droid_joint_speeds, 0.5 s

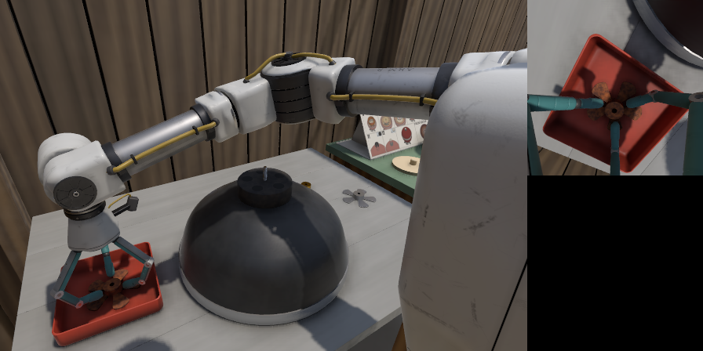R joints 91 -11 -105 78 87 -76 -85, 528 243 -5, 0 0 -100, -100 9 0, 42, tips 0 -28 167, 24 14 168, -24 14 168. Torso joints 271. Base. Camera 36 222 487, 73 -49 -49, -55 -83 1

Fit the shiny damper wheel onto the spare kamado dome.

[0.31, 0.24, 0.23, 0.35, 0.22, -0.21, 0.16, 0.75, 0.000, 0.002, 0.000, 0.000, 0.000, 0.000, 0.000, 0.000, 0.000, 0.000, 0.000, 0.000, 0.000]
